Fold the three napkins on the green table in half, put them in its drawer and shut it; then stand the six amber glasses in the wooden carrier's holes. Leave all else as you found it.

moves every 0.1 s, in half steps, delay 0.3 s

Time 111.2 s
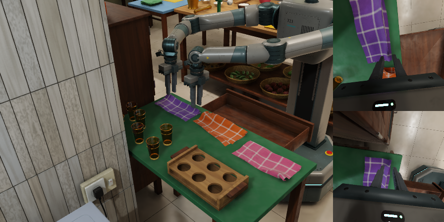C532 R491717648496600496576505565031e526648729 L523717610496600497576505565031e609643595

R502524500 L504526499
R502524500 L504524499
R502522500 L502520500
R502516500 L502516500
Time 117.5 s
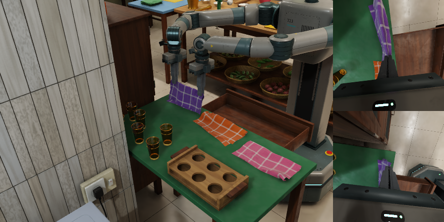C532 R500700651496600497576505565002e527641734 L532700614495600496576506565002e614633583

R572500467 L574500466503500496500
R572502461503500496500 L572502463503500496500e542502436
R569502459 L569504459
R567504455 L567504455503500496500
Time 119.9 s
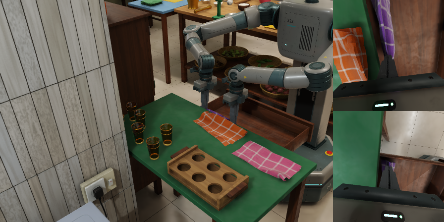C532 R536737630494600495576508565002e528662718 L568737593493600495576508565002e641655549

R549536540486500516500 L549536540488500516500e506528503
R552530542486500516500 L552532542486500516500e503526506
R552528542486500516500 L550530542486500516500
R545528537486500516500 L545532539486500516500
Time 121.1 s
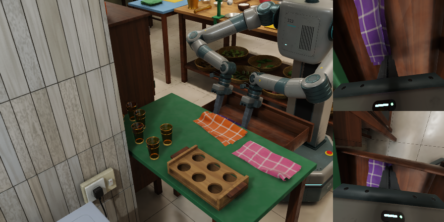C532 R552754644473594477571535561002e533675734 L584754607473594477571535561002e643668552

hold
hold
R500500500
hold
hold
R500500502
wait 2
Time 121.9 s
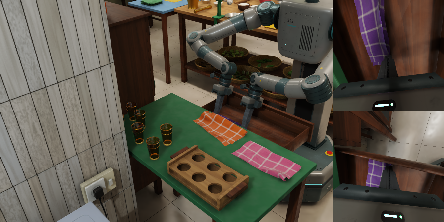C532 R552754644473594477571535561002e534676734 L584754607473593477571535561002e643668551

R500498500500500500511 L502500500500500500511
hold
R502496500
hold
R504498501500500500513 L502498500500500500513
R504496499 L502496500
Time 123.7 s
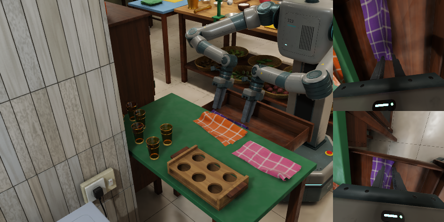C532 R553743645473594477571535561026e532670735 L585743608473593477571536561026e642662550

hold
hold
hold
L500500500
hold
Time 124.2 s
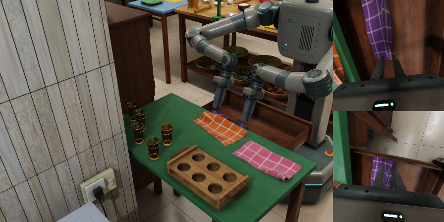C532 R553742645473594477571535561026e531669735 L585742608473593477571536561026e642662550

L500500500
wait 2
R503482494502500500503 L503484494502500498503
R504466483504500498506 L504468483503500496506e510470483
R504444467507500493500 L504446469507500493500e519450471
R504430455511500489504 L503430457511500489504
R501418441512500486500 L501418445512500486500
R500414434514500484504 L498412434514500484504
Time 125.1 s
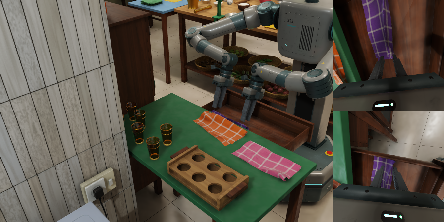C532 R553740644474594478572534561032e531668732 L585740606474594478571534561032e643659548

R496414424514500484500 L497416426514500484500
R495418416514500484500 L492420418514500484500
R490426408512498486500 L489426411514500484500
R488432403510500487500 L484432403512500486500
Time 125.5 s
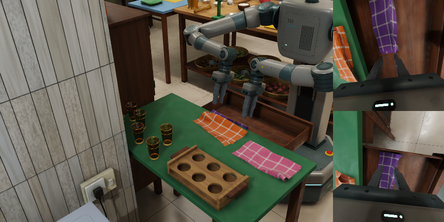C532 R553728635481597485574524563040e528660720 L585728598481597484574525563040e649648541

R483440401511500489500 L479440400511500489500
R479448400509500489500 L475448398509500491500
R471462399509500491500 L467462397509500491500
R463476400507500493500 L461476398507500491500
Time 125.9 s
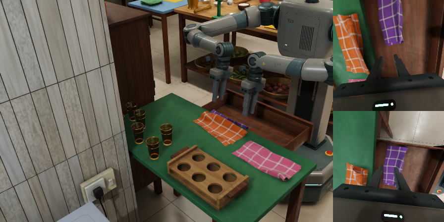C532 R550716619490599492575513564040e528654704 L582716581490599492575513565040e656641536

R458496411503500496500 L456498409e487498508
R458514427 L458514423502500498500
R465524448 L465522444
R473524465 L473522463
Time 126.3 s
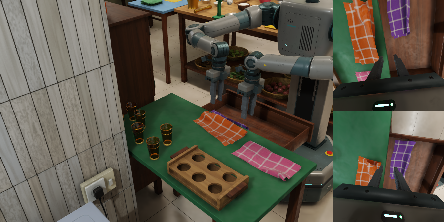C532 R546711605495600497576506565040e531651688 L577711567495600496576506565040e657639536

R483516480 L483514480
L493508491
hold
hold
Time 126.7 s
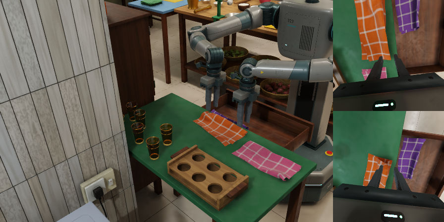C532 R540715596496600497576505565040e533652682 L571715558496600497576505565040e655640537

hold
R502500504500500500500 L504500503500500498500
R505502505500500500497 L509504507502500498500
R509506507 L513508510503500496500
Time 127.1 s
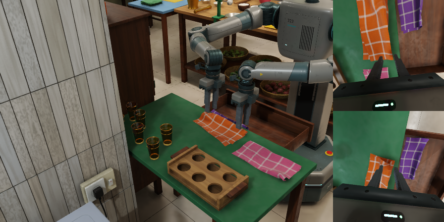C532 R539715595495600497576506565040e533652682 L570715557496600497576505565040e655640537

R511510509500500500497 L518512514503500496500
R511516509 L518516514503500496500
R509522507 L516522512503500496500
R507528505 L511526509503500496500
R504530503 L509528507
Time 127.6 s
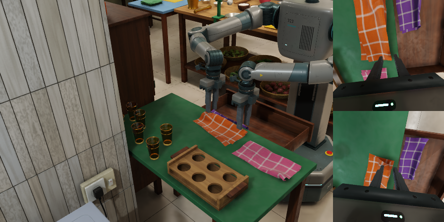C532 R540716596495600497576506565034e533653683 L572717559498600498576503565040e655642537

R504528503 L505528505
R502524502 L502524504
R502518502 L502518502
R500514502
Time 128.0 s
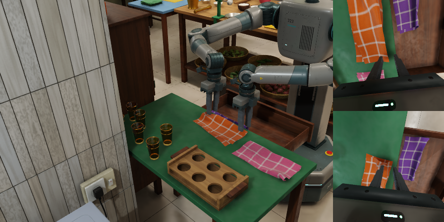C532 R541721597496600497576505565034e533656684 L574721560500600500576500565040e655645537

L502506500
hold
hold
hold
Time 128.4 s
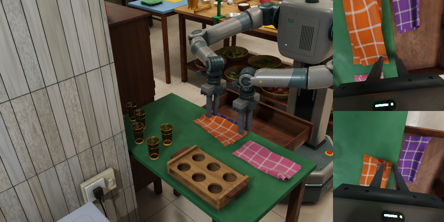C532 R541724597495600497576506565034e533657684 L574724560500600500576500565040e655646537

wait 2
R502500500 L502500502
R502502500500500500496 L500504502
R502504500 L500506500
R502504502500500500495 L496506499
L493506495
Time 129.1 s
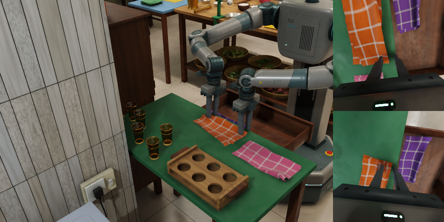C532 R541725597496600497576506565034e533657684 L574725560500600500576500565040e655646537

R502504502500500500495 L491506493
L489506491
R500504500500500500493 L489504491
L489504491
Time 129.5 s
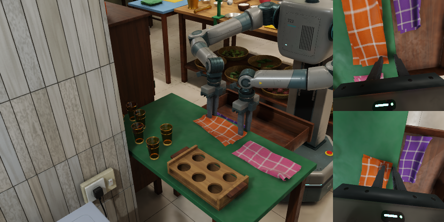C532 R541725597495600497576506565020e534658684 L573725560500600500576500565040e655647538

R500502502500500498496 L489504489
L489504489
R500502502500500500494 L489504489
R500502500500500500494 L489504491
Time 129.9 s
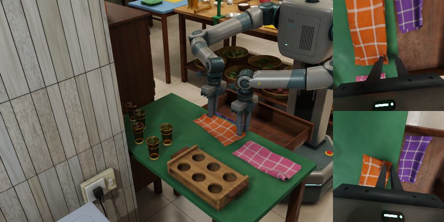C532 R542725597495600497576506565012e534658684 L571725558500600500576500565040e653647539

R498504500 L491504493
L493504495
L496504497
hold
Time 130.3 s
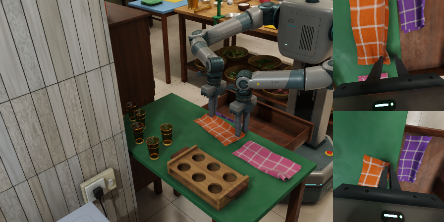C532 R542725597496600496576505565007e534658684 L569725557500600500576500565040e652647540

hold
hold
hold
hold
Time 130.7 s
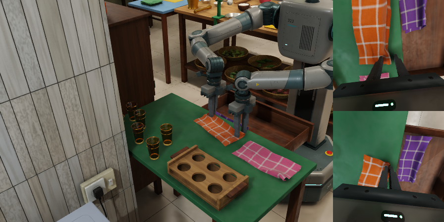C532 R542725597496600496576505565006e534658684 L569725557500600500576500565040e651647540

L500504498498500502495
L498504498497500504500
L498504498497500504495
L498504496497500504500
L498504496498500502495
L495504495498500502500
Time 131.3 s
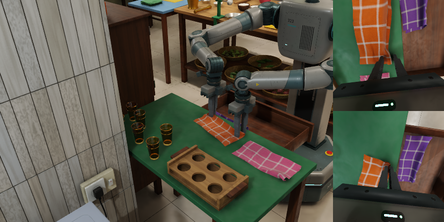C532 R541725597496600496576505565006e533658684 L568725556499600498576502565030e652647539

L496504497498500500494
R500504500500500500490 L496504497
L498504496500500500496
R500502500 L496504497
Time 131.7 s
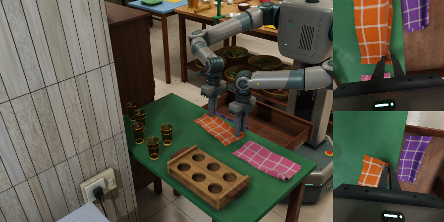C532 R541725597496600496576505565003e533658684 L567725556497600497576504565018e652647539

L498506496500500500495
L496506497
L495504495500500500494
hold
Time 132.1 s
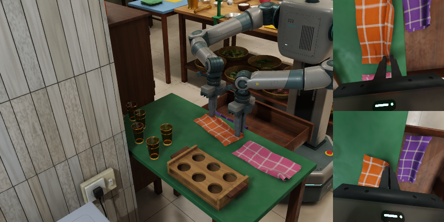C532 R541725597496600496576505565003e534658684 L567725555497600497576504565012e652647540

L495506495500500500495
L498506496500500502495
L498504496500500502495
hold
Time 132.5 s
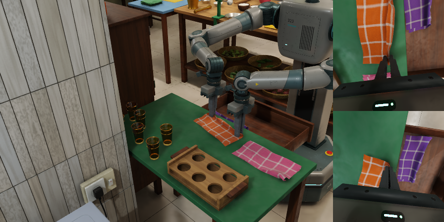C532 R542725597496600496576505565002e534658684 L566725555497600497576504565010e651647540

hold
hold
hold
hold
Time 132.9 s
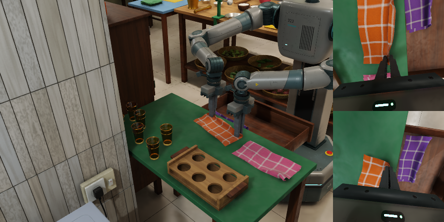C532 R541725597496600496576505565002e534658684 L566725555497600497576504565010e651647540

R500492500 L502494498
R500480502 L504482499
R500462502 L506464503
R502444502500500502500 L511446509498502500500
R502434502 L516432514
R504428503502502502500 L520426518
R509428505 L527426519
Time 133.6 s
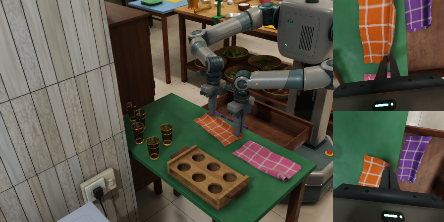C532 R541722597496600496576505565002e533656684 L566723554497600497576504565010e652645539

R513428504504500498500 L533428520504500498500
R519432508503500496500e501474490 L539430521503500496500e517462490
R526434511505500495500e501470490 L543434525505500495500e521464487
R534442514505500495500 L550442528503500496500
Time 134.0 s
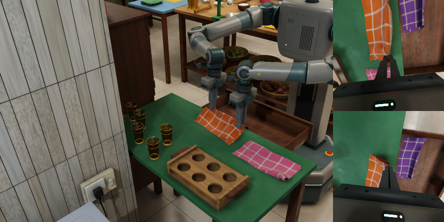C532 R542710597496600497576505565002e532650683 L570710557496600496576505565010e655639537

R540450517505500495500 L556450529503500496500
R548466516 L564466530503500496500
R555482519 L571482531
R563496520 L574496531
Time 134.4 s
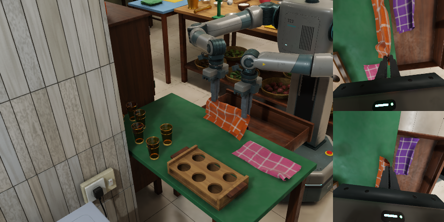C532 R547701599498600500576502565002e532645682 L577701561498600498576502565010e659634535

R567502522 L576504527
R571508523 L576508525
R573510523 L577510522e548506480
R575512523 L575510521e546502482
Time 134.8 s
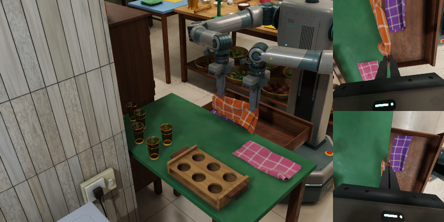C532 R556699602499600500576501565002e532645682 L588699566499600499576501565010e666633531

R577512522 L575512521
R577514522 L575512519
R575514523e504498487 L573514519
R576516525e504482485 L573516519
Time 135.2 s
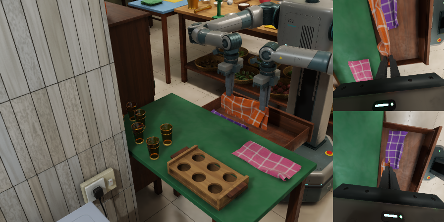C532 R566700605499600500576501565002e533647681 L598701568499600499576501565010e674634528

R576516525 L573516519
R576518527 L573518521
R574520527502500498500 L573518523502500498500
R572524527 L573522523501500496500
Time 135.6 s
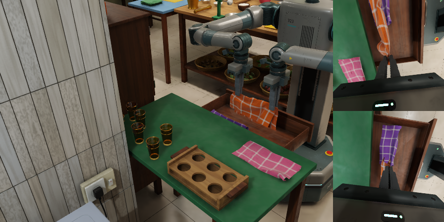C532 R577703608499600500576501565002e534645679 L609703571499600500576501565010e682635525

R572526527503500496500 L572526525503500496500
R570530527503500496500 L570530525503500496500
R568532528503500494500 L570534525503500496500
R566538526503500494500 L568536526503500496500
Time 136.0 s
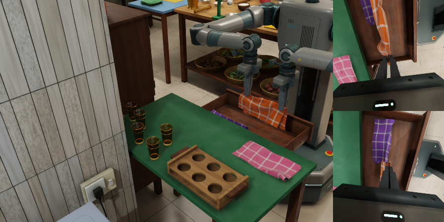C532 R590707612500600501576500565002e535648675 L622707574501600500576499565010e690638523

R564542526505500495500 L566542526503500494500
R560546527505500495500 L562546526505500493500
R558550529505500495500 L558550527e528528498
R552554528 L552554528
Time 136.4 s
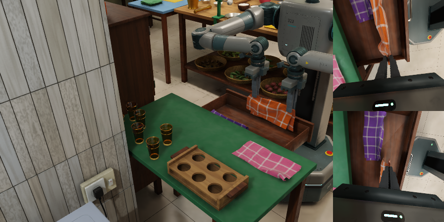C532 R601713616503600503576496565002e538653672 L633713578503600502576497565010e696642522

R544560527 L543558525502500498500
R531566520 L533564520
R518570512 L517568510
R500570500 L500570498
